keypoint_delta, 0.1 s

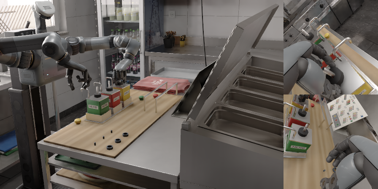R -295 404 1392, 1 100 0, 88 -1 48, 36, tips 17 21 124, 26 73 125, 6 73 125, -13 40 66. L -132 493 1769, -1 100 2, 59 -1 80, 23, tips 15 -19 124, 26 -72 125, 6 -45 64, -13 -42 57. Base. Camera 649, -1 31 95, 100 2 0

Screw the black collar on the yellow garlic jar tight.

R499500501497499497505499501t500501500i500500500m500500500r500500500 L501500503485500511517501487t501504500i500496500m500500500r500501501 B500500500
